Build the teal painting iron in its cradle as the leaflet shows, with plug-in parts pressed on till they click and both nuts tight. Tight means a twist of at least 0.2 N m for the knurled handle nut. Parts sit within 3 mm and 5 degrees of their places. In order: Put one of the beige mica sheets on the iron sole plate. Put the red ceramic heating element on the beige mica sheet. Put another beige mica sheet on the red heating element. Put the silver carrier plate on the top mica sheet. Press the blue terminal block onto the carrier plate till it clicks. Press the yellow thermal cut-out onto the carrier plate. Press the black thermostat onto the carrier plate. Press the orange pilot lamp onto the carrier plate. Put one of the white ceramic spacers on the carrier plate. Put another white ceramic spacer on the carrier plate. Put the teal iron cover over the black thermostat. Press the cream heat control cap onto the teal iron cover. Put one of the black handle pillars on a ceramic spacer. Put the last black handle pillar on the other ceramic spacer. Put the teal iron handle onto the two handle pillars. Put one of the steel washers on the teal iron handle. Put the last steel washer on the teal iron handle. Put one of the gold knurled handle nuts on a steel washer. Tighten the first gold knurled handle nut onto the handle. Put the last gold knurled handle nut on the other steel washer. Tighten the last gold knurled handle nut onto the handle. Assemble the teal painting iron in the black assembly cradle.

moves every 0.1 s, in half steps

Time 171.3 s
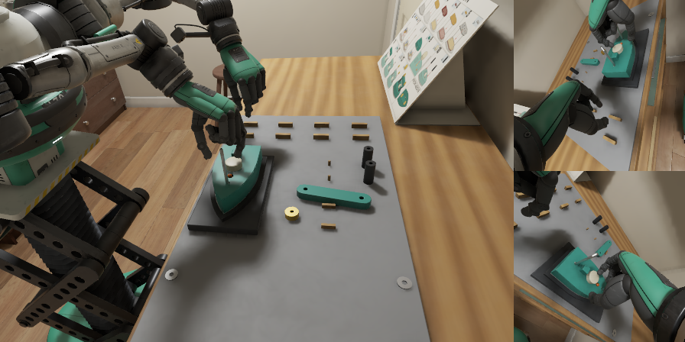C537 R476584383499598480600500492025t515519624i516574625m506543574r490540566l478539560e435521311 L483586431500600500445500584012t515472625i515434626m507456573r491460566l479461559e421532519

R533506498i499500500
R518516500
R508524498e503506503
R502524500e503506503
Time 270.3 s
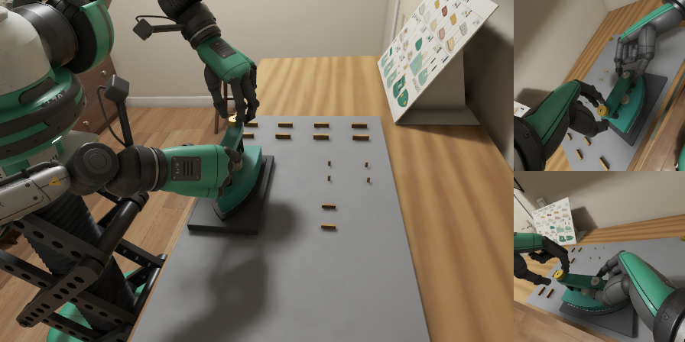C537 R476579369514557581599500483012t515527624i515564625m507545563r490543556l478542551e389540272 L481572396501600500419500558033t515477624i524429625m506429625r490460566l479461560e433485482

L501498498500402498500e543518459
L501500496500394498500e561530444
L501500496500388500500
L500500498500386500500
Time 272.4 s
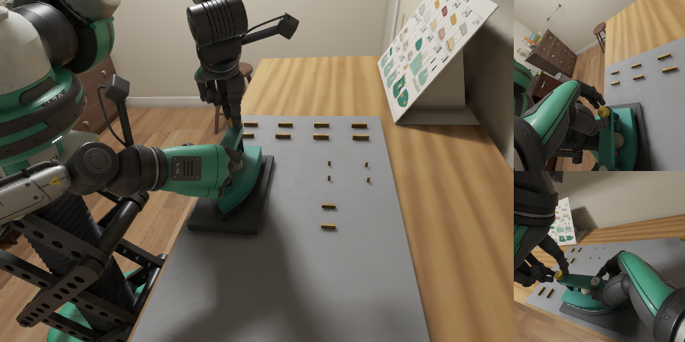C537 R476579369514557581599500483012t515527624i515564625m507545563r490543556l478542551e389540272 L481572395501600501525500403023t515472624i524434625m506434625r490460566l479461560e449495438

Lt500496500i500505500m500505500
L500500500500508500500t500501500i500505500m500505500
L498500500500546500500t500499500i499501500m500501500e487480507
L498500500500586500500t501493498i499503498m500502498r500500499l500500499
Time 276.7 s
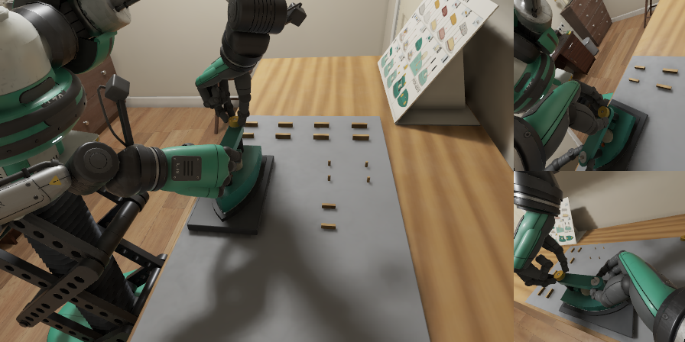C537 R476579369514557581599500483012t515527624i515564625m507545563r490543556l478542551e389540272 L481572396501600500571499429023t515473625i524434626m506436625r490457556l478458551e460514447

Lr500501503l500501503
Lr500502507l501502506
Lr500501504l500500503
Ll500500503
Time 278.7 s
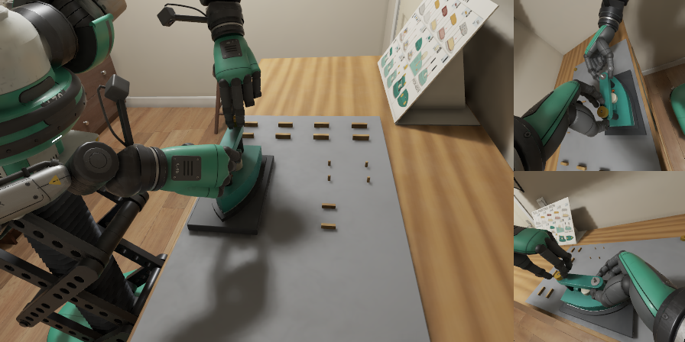C537 R476579369514557581599500483012t515527624i515564625m507545563r490543556l478542551e389540272 L481572396500600500473500596032t515477625i524430626m506430625r490460566l479461560e441503493

L498498499500424498500e448394449
L496500501500426500500e451400436
L496500501500428500500e468432444
L498500500502424500500e496470460
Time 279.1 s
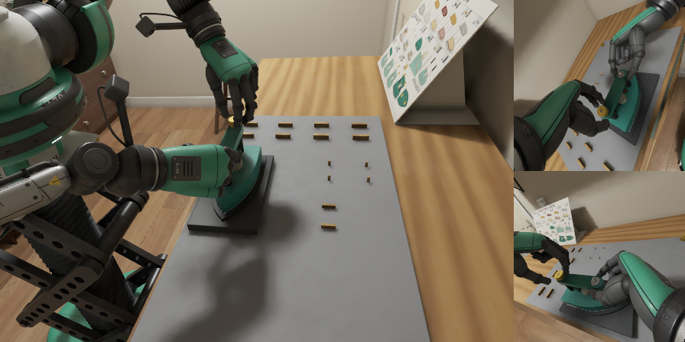C537 R476579369514557581599500483012t515527624i515564625m507545563r490543556l478542551e389540272 L480572396500600500428500569032t515477625i524430626m506430625r490460566l479461560e433485483

L500500498501412498500e522498464
L501500498500402498500e543518459
L501500496500392498500e559530445
L501498496500388500500
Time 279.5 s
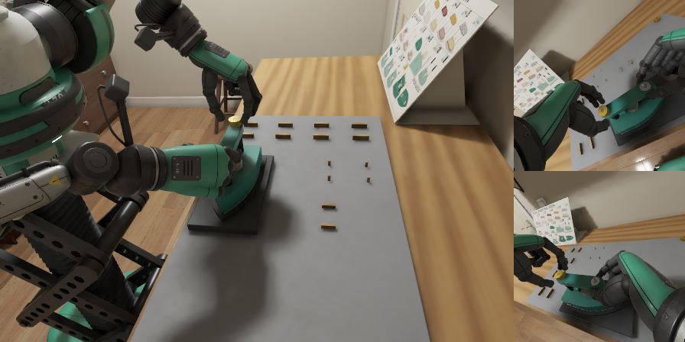C537 R476579369514557581599500483012t515527624i515564625m507545563r490543556l478542551e389540272 L481571396501600500400501508032t515477625i524430626m506430625r490460566l479461560e440488474

L500500498500386500500
L500500498500384500500
L498500499500384500500
L498502499500384502500e534536422
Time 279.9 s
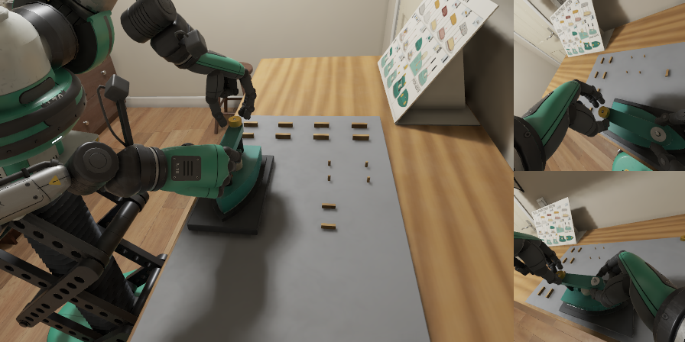C537 R476579369514557581599500483012t515527624i515564625m507545563r490543556l478542551e389540272 L481571396502600499426501433032t515477625i524430626m506430625r490460566l479461560e445488455

L500502498500386502500
L500504500501388504500e522536439
L500502498500392502500e510524446
L498502499500402502500e499510453
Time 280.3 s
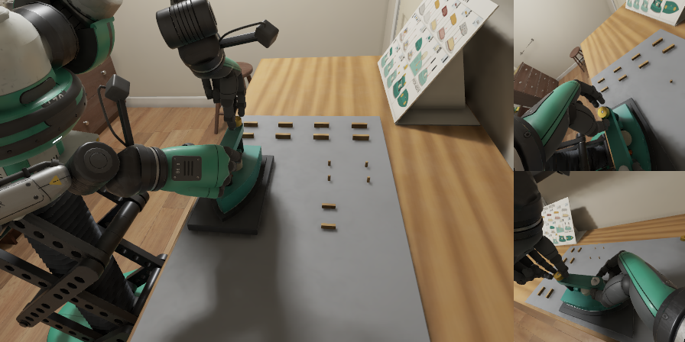C537 R476579369514557581599500483012t515527624i515564625m507545563r490543556l478542551e389540272 L481572396502600500497500400032t515477625i524430626m506430625r490460566l479461560e450495442

L498500500500436500500e491496465
L500500500498474500500
L500500500
hold
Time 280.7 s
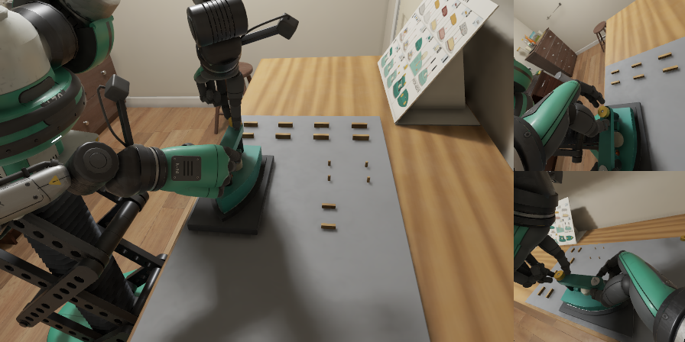C537 R476579369514557581599500483012t515527624i515564625m507545563r490543556l478542551e389540272 L481572395501600500526500403032t515477625i524430626m506430625r490460566l479461560e449495438

hold
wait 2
Lt500494500i500507500m500505500
L502498500t500488500i500512500m500510500
Lt500494499i499503499m500502499
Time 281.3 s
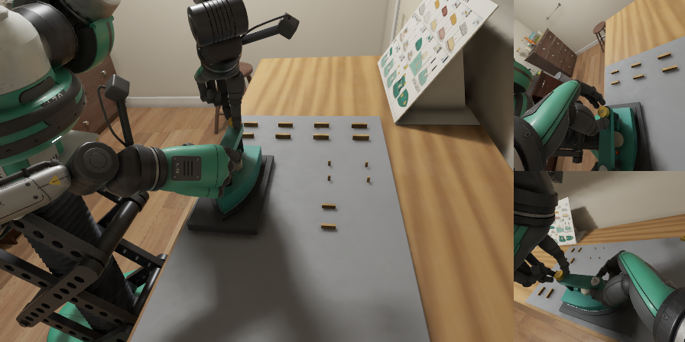C537 R476579369514557581599500483012t515527624i515564625m507545563r490543556l478542551e389540272 L481572395501600500526500403022t515472625i524436626m506434625r490460566l479461560e449495438

Lt501484495i498508497m500507497r500499498l500499498
Lt503474490i498512495m499511495r500500497l501500497
Lt503471489i498516495m499514495l501499497
Lr500500497l501499497
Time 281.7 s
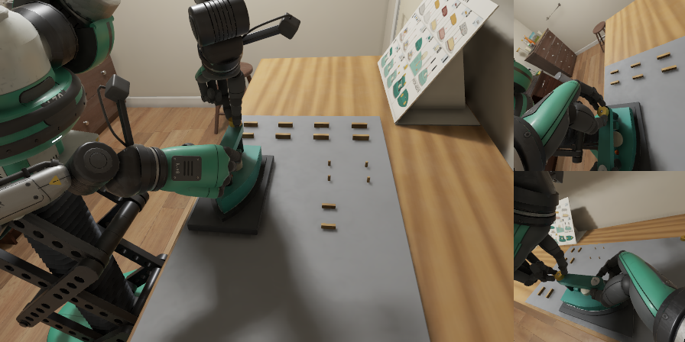C537 R476579369514557581599500483012t515527624i515564625m507545563r490543556l478542551e389540272 L481572395501600500526500403015t515468624i524438625m506437624r490460563l479461557e449495438

Lt503472488m500514494r500500497
Lt503471487i497515494l500500498
L498500500500508500500r500500497l500500498
L498500500500546500500t503470487i497516494m499514494l500500498
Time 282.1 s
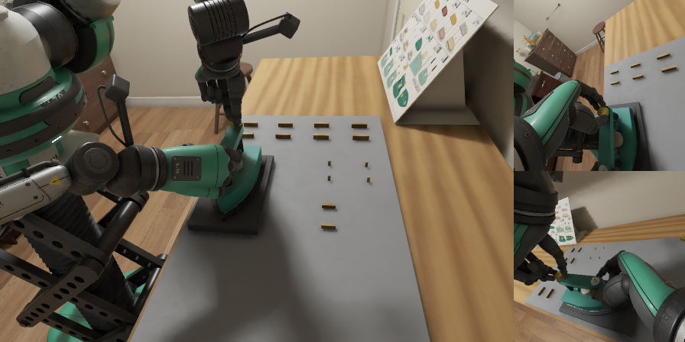C537 R476579369514557581599500483012t515527624i515564625m507545563r490543556l478542551e389540272 L481572395501600500524500403015t516467624i523438625m506437624r490460560l479460554e449495438

L498500500500588500500t503469486m499515493r500499497l500499498e481470523
L496500501502610500500l500499498e486474545
L496500501502614500500t502470487e505496573
L499500502502614500500m500514494r499499499l500499498e513508589
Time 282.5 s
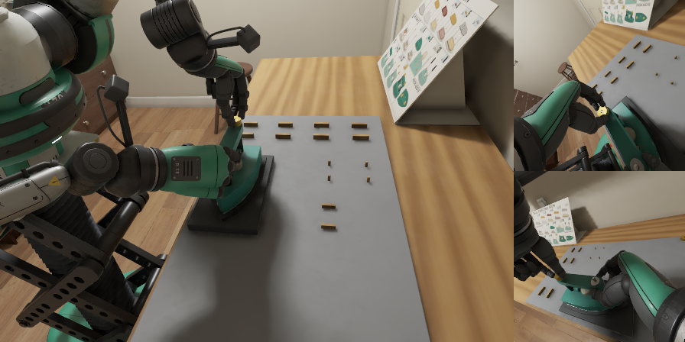C537 R476579369514557581599500483012t515527624i515564625m507545563r490543556l478542551e389540272 L481572395501600500456500410014t516467624i523438625m506437624r490459557l478459552e448491447

L499500502500616500500
L497500503500616500500
L497500503500616500500t502472488i498515495r500499499e482506605
L499502502501614498500t501475489i498514495m499513494
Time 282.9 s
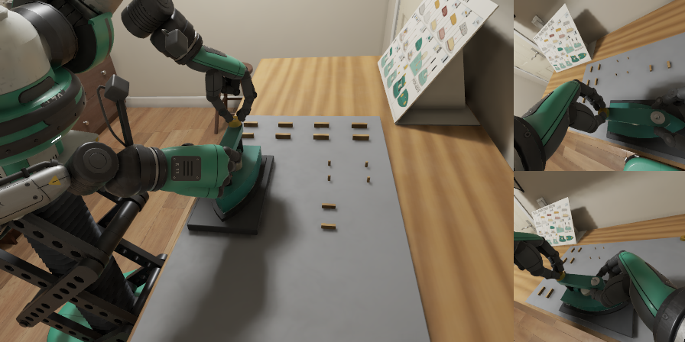C537 R476579369514557581599500483012t515527624i515564625m507545563r490543556l478542551e389540272 L481571395501600499404500472007t515462622i523442624m507438624r490458557l478458551e447492468

L497506503502614500500t503479491m499513495r500499499
L497506503500614500500t503478491e479550610
L499506504500610500500t503480492m499512495
L499506504500602500500t503481492i499509497m499511495
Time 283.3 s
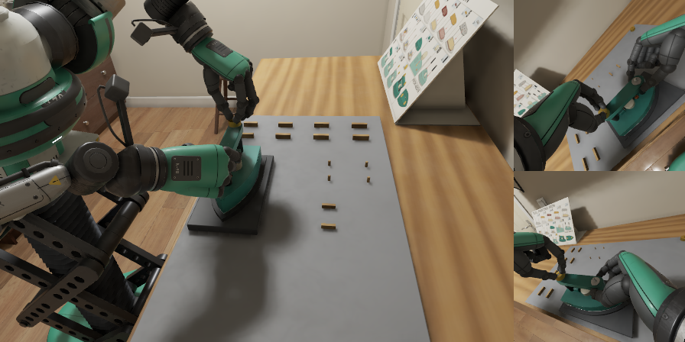C537 R476579369514557581599500483012t515527624i515564625m507545563r490543556l478542551e389540272 L481571396501600500413501549006t515462623i523442624m507438625r490457556l478458551e443501489

L501506504500592500500t503483493i499508497m499510495e492548551
L500506502500586500500t502485494i499507498m499509496e505560538
L502506501500586500500t502486495i499506498e519582528
L502506501500588502500t502487495m499508497e531594511
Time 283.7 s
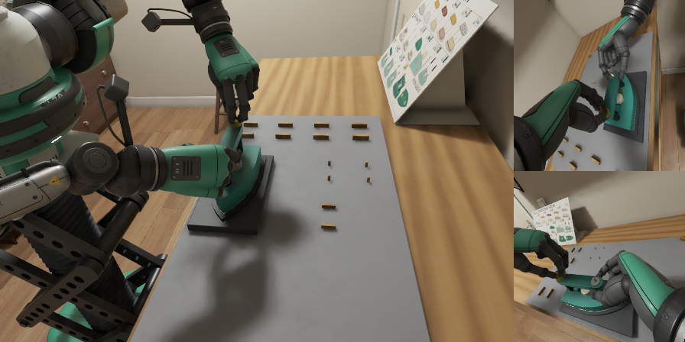C537 R476579369514557581599500483012t515527624i515564625m507545563r490543556l478542551e389540272 L481571396502600500460501592006t515462623i523443624m506439625r490457556l478458551e444513497

L502506501500594502500t502487495i499505498e538588487
L504508501500604502500t501488495m500507497
L504508501500612502500
L502508500500616500500t500487495
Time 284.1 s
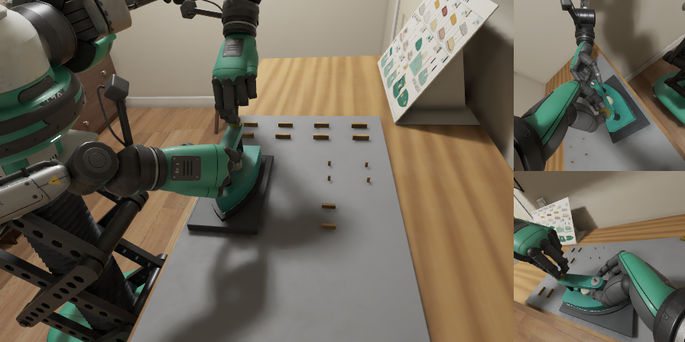C537 R476579369514557581599500483012t515527624i515564625m507545563r490543556l478542551e389540272 L481571396502600500531499595007t517463623i523442624m506439625r490457556l478458551e452527491

L502508500500616500500t500485495i499507498m500508497e550518410
L502508500502616501500t500484494e544508401
L502508500502616501500e538500394
L501508498502616501500t500485494e528496394
